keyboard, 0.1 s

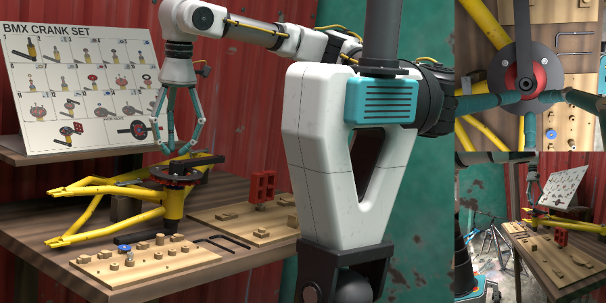R -82 336 1465, 4 100 1, 25 0 -97, 24, tips 0 -20 198, 15 9 197, -15 8 197. Base. Camera 531, 2 22 98, 99 -11 0

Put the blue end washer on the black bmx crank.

> a8 f8 s18 e3 z13
